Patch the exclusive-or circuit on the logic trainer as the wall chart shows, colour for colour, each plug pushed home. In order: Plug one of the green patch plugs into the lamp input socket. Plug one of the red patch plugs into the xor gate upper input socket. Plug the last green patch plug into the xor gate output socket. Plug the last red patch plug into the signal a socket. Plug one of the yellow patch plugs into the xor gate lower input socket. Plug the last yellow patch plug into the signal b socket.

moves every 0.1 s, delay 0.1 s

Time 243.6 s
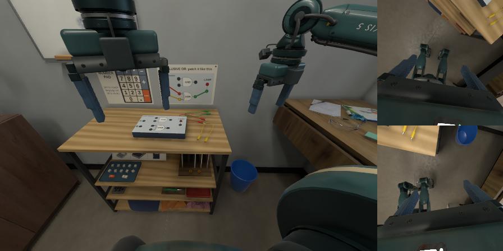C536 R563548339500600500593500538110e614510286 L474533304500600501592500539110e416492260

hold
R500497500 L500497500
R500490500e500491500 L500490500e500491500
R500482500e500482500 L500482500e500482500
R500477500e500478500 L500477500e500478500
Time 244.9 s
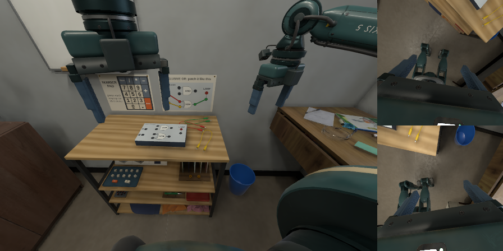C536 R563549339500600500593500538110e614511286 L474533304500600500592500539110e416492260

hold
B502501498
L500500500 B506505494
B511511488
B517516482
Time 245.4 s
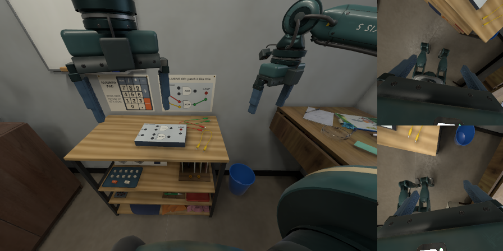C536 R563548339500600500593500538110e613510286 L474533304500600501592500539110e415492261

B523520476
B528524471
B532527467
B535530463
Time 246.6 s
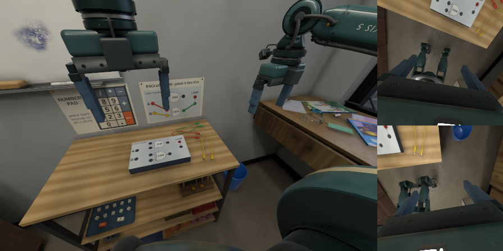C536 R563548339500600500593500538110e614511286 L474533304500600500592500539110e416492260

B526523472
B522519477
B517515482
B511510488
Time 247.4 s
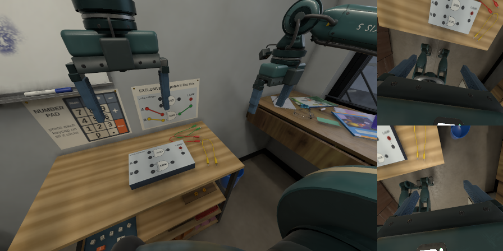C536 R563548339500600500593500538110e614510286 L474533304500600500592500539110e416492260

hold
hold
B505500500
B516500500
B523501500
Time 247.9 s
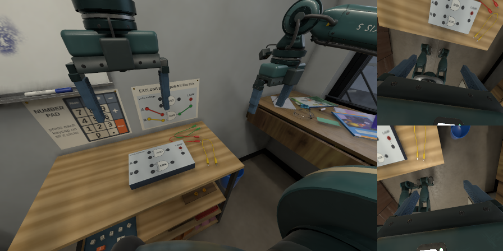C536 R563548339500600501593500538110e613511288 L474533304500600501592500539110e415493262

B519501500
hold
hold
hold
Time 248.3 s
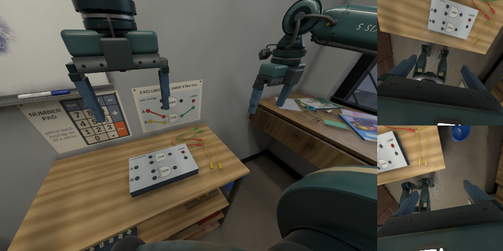C536 R563548339500600500593500538110e614510286 L474533304500600500592500539110e416492260

hold
hold
hold
hold
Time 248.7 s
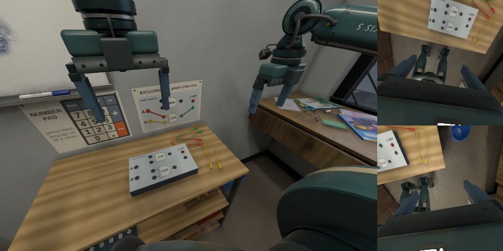C536 R563548339500600500593500538110e614510286 L474533304500600501592500539110e416492260

hold
hold
R500500500500500501500
R498501500500501503500
R495503501500503505500e502503499
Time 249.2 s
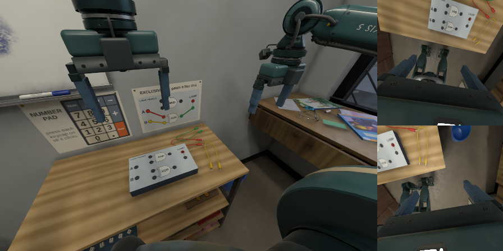C536 R562548339498600500593502537110e615511286 L474533304500600501592500539110e416492260

R493505502499505509500e504505497
R490506503498507513500e506509497
R487506505498508516500e507512498
R483505507498510519500e508515497
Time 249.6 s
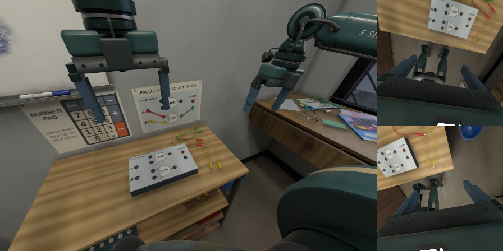C536 R559551340483599499594517530110e616513285 L474533304500600501592500539110e416493260

R480504508497512522500e508517497
R477502510496514525500e509521497
R475498513494515528500e509525499
R473494517492517531500e508527500
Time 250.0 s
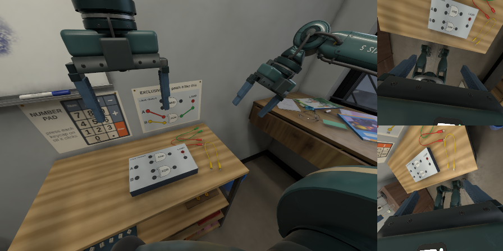C536 R550552344450586502586550510110e620521284 L474533304500600501592500539110e416492260

R472491521490519532500e506528502
R472487524488520534500e504532505
R473484528485520535500
R475482533482520536500
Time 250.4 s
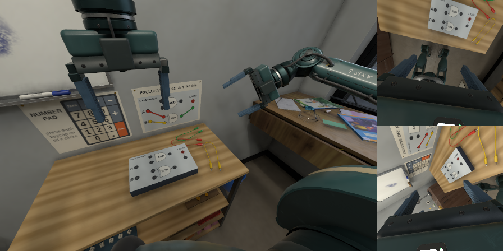C536 R538547354415552510549584478110e622533285 L474533304500600501592500539110e416493260

R477483538478520536500
R479485542475520536500e492532517 Le500500500
R480490544473519534500e489525518
R479495546470518532500e484523523
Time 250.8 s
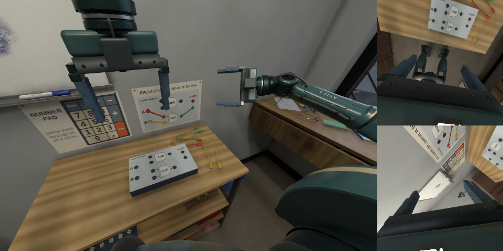C536 R529541372405507529488580442110e620548291 L474533304500600501592500539110e416492260

R477505546467517530500e481522524
R473514545464516527500e478517526
R469523541463514523500e475513527
R465531536463514519500e472509528
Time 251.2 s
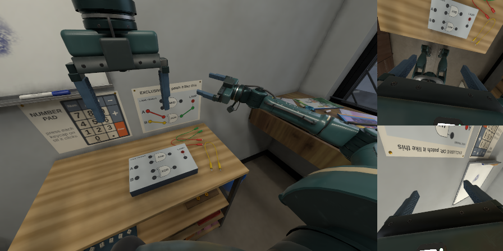C536 R518545392417488554445528421110e612557302 L474533304500600501592500539110e416492260

R461538528463513515500
R459543520464513510500
R460547512465513505500
R463549504467513501500
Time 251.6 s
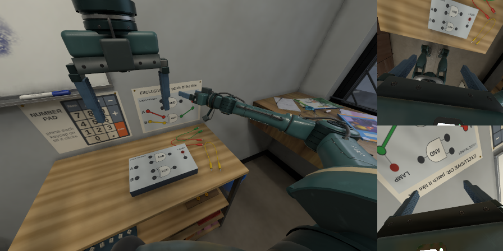C536 R501562403431507572429472435110e598559315 L474533304500600501592500539110e416492260

R469548498470514497500e467485522
R477545494473515493500e468476520
R487540491477516490500e468476517
R496536489480517488500e469475514
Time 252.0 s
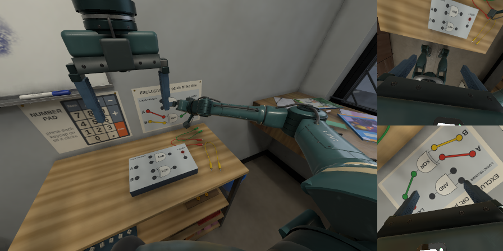C536 R488585402452547574415455474110e580551326 L474533304500600501592500539110e416492260

R505529489484518486500e471473511 Le500501500
R512521490488518485500e472473508 Le500501500
R518514491491518485500e475474505
R522508492494517486500e478477503
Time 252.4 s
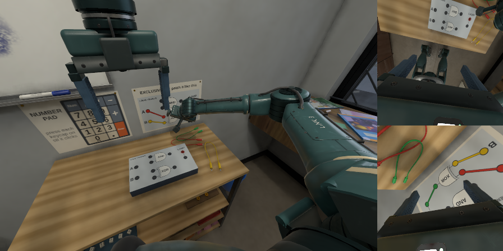C536 R492594397480566572405468503110e571541330 L474533304500600501592500539110e416492260

R525502493496517486500e480476501
R525497495498516487500e481479500
R524494496500514488500e483481499
R522493496501513490500e486483498
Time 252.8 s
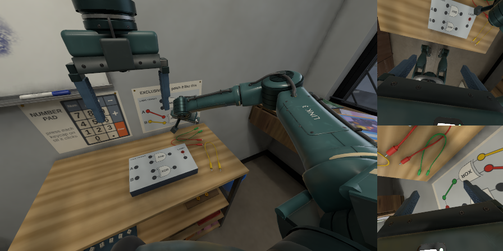C536 R504594394515570569405490530110e560529330 L474533304500600500592500539110e416493260

R519491497501511492500e489486498
R515492498501508494500e492489498
R511494498501506495500e494491498
R507496499500504497500
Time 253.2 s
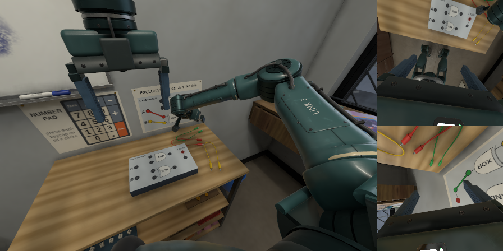C536 R510591393530567568409498542110e557525329 L474533304500600500592500539110e416492260

R503498500500502499500
R501499500
hold
hold
R499505505500500500460e500508502 L492505499503502500500
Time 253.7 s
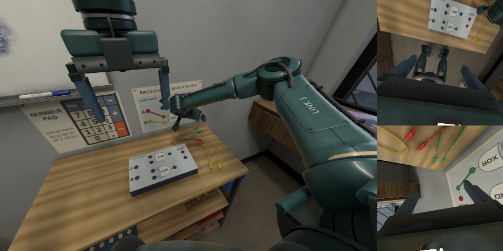C536 R511590392533567567411500545110e556524329 L474533304500600501592500539110e416493260

R500511512500500500460e499516504 L483511498506503501500
R500517518500500500460e496518504 L474517497508504502500
R500521523500499500460 L467521496508504502500
R500525527500499500460 L460526494507504501500
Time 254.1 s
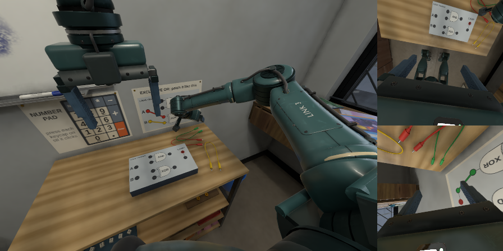C536 R511595399533567567411500545087e554531331 L466539303499599510594498534110e404495255

R501528530500500500460 L456528494507504501500
R500529531500500500460 L455529494507504502500e462520472
R500527530500499500462 L456528493506503502500e466521470
R500523525 L456528493506503502500e468524469
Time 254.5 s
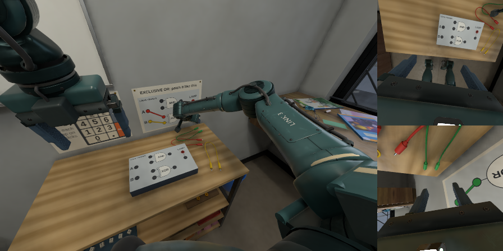C536 R512606410533567566411500545055e548540332 L449550301498598520596496529110e391502246

R500518519 L455529494506503502500e470527467
R500512512 L456529494505503501500e474528466
R500507507 L456528494505503502500
L455529493506503502500
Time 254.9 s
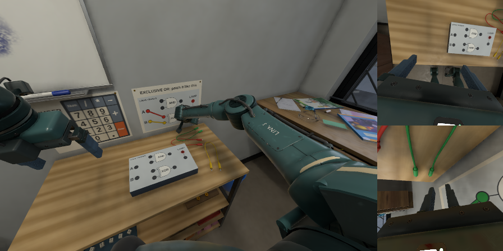C536 R513614419533567567410501544026e541548331 L430563298497596529597496524110e377514231

L456529493506503502500
R500500501 L456528494507503503500
R500500501 L457528495507503503500
L461526495507503503500
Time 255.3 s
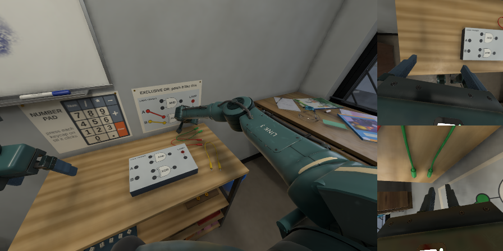C536 R513615420533567567410500544026e540550331 L410576295495592538598497519110e370529214

L467521495507503503500
L476515496506503502500
L485509498505502502500
L493505499
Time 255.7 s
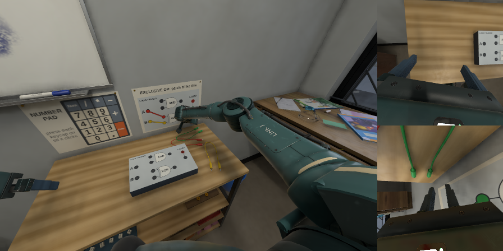C536 R513615420533567567410500544026e540550331 L395586293494587549599499513110e370539197

hold
hold
hold
R504500496
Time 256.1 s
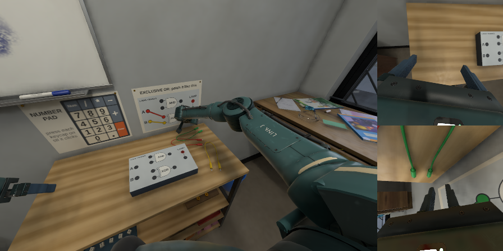C536 R513615420533567567410500544026e540550331 L394587293493587550599500513110e370539197

R509501492
R515502488
R518503484
R517502484501501500500e527497501
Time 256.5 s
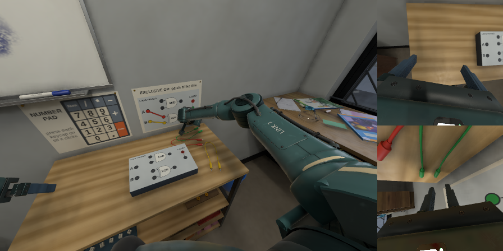C536 R517616416533567567410500544026e546547332 L394586293493587550599500513110e370539197

R515502486
R510502491
R505500495
R502500498 L499500500
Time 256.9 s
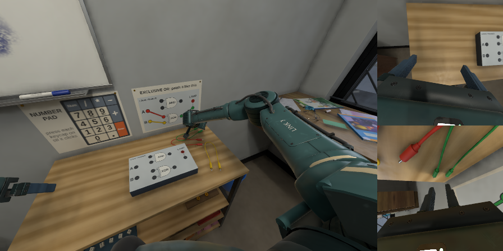C536 R523616410533566567410500545026e556545332 L394586293493587550599500513110e370539197

hold
hold
hold
R500511500501500500500
R500522500502500499500
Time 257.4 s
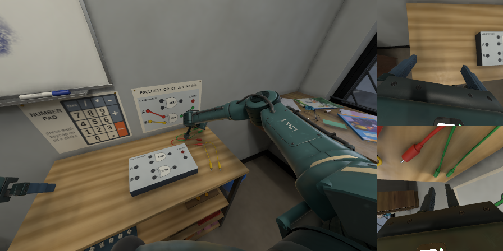C536 R523617410533566567411500545026e556545332 L393586293493587550599500513110e370539197

R500524500
R500518500
R500512500
R500507500
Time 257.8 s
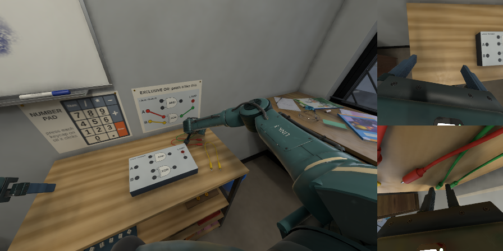C536 R523626410534564568411500545026e553552332 L393586293493587550599500513110e370539197

R500503500
R500501500
R500501500500500500474
hold
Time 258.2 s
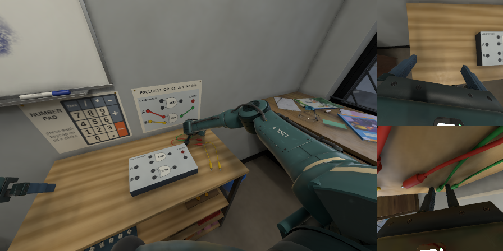C536 R523627410535564568411500545022e553552332 L393586293493587550599500513110e370539197

hold
hold
hold
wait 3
R495499497
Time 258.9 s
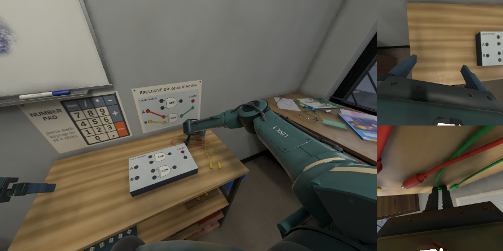C536 R523627410535564569411500545010e553552332 L393586293493587550599500513110e370539197

R490498494
R486497491
R484498490
R486501492
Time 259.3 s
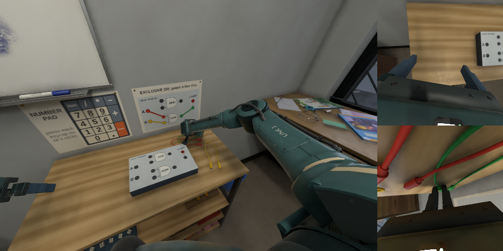C536 R519626408534564568410500545010e552552332 L393586293493587550599500513110e370539197

R491503494500500500515
R496502497
hold
hold
